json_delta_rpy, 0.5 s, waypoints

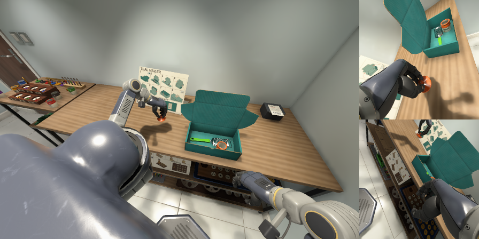R 338 -24 141, 0 0 -100, 44 90 0, 40, tips 15 20 124, 21 75 125, 4 74 125, -13 75 121, -27 77 110. L 402 504 145, 0 0 -100, -87 49 0, 6, tips 15 -34 124, 21 -57 125, 4 -53 126, -12 -49 121, -27 -52 110. Base. Head 43 45. Camera 92 58 640, 52 49 -70, 69 -73 0

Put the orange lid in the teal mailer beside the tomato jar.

{"right": {"position": {"x": -0.1, "y": 0.3, "z": 0.0}, "thumb": {"thumb_x": 0.1, "thumb_y": -0.2, "thumb_z": 0.0}, "index": {"index_x": 0.0, "index_y": 0.1, "index_z": 0.0}, "middle": {"middle_x": 0.0, "middle_y": 0.1, "middle_z": 0.0}, "ring": {"ring_x": 0.0, "ring_y": 0.1, "ring_z": 0.0}, "little": {"little_x": -0.1, "little_y": 0.1, "little_z": 0.0}}, "left": {"position": {"x": 54.6, "y": -186.6, "z": 12.1}, "rotation": {"roll": -0.1, "pitch": -0.3, "yaw": -17.0}, "grip": 0.00, "thumb": {"thumb_x": 1.5, "thumb_y": -15.1, "thumb_z": -5.1}, "index": {"index_x": -0.6, "index_y": 9.9, "index_z": -3.8}, "middle": {"middle_x": 0.6, "middle_y": 5.7, "middle_z": -2.8}, "ring": {"ring_x": 0.0, "ring_y": -0.4, "ring_z": 0.0}, "little": {"little_x": 0.0, "little_y": -0.8, "little_z": 0.0}}, "base": {"forward": 0.1, "left": -0.1, "turn_left": 0.0}}
